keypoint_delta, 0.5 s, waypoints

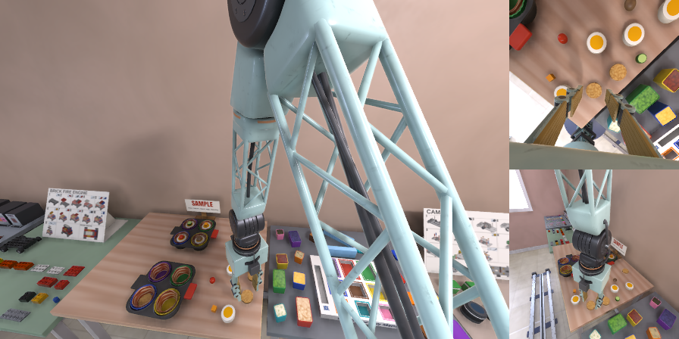R -29 690 385, -1 100 0, 87 1 48, 60. Base. Camera 1597, 0 44 90, 100 0 0

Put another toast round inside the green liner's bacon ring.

R499528500503501500503499500 B500500500
